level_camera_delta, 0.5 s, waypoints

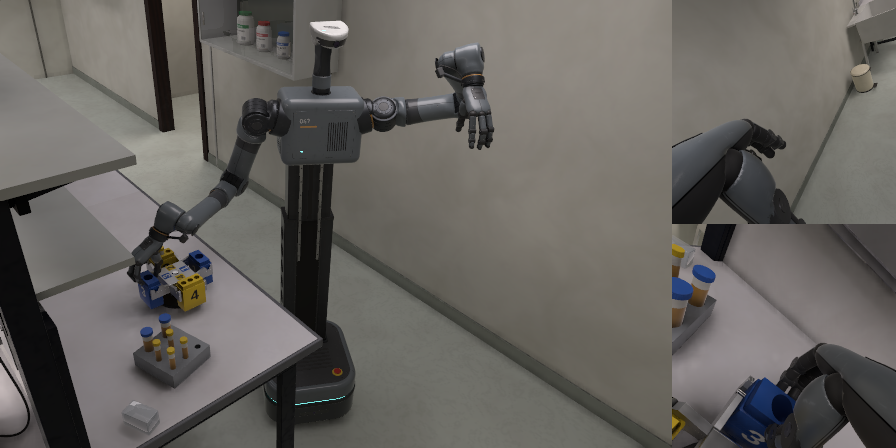R -547 1112 1403, -3 100 2, -73 -1 -68, 36, tips 16 19 123, 26 72 124, 6 72 125, -14 43 57. L 412 580 1447, 0 100 0, -22 0 98, 96, tips 17 13 122, 29 -106 123, 6 -107 125, -18 -107 121. Base. Camera 1238, 3 53 85, 100 -6 0

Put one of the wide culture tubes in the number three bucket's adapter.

R509466468500496499524t501489500i501513500m500514500r500498507 L499500499 B500500500
